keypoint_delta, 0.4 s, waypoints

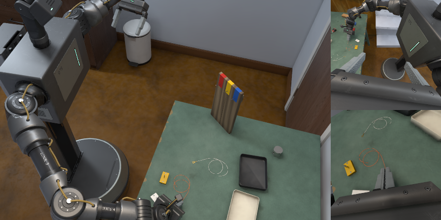R 65 1207 471, 47 71 53, 74 0 -67, 2. L -158 762 1035, -36 64 -68, -86 6 51, 110. Camera 2041, 0 78 62, 100 -1 0

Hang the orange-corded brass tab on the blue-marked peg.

R509341515502501498496501504 L499500500
